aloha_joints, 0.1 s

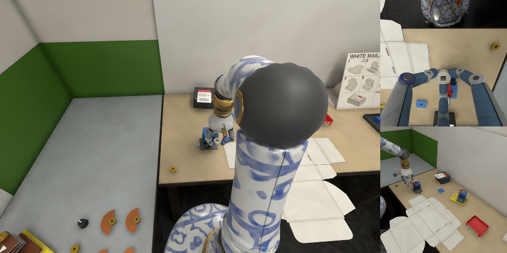R joints -2 9 -17 119 3 53 -65, 415 -86 137, 0 0 -100, 66 75 0, 25, tips 0 -22 146, 18 10 147, -18 10 147. Torso joints 487. Base. Head -15 47. Camera 17 131 691, 66 -17 -73, -26 -97 0
[-0.033, 0.152, -0.292, 2.072, 0.053, 0.924, -1.140, 0.18, 0.000, -0.022, 0.146, 0.018, 0.010, 0.147, -0.018, 0.010, 0.147, 0.487, 0.000, 0.000, 0.000, -0.258, 0.822]

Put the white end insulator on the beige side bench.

[-0.018, 0.162, -0.292, 2.219, 0.062, 0.772, -1.168, 0.08, 0.000, -0.017, 0.145, 0.010, 0.006, 0.144, -0.010, 0.005, 0.144, 0.487, 0.000, 0.000, 0.000, -0.258, 0.822]
